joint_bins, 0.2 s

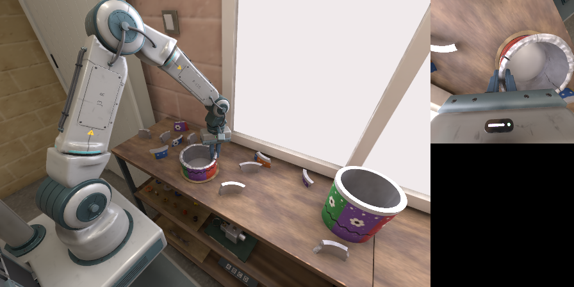R joints -9 31 -21 112 18 44 104, 511 -51 64, -5 4 -100, -80 60 6, 12. Torso joints 462. Camera 35 -432 579, 63 50 -60, 61 -80 -2

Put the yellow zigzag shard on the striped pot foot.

129 130 129 129 129 126 127 0 128
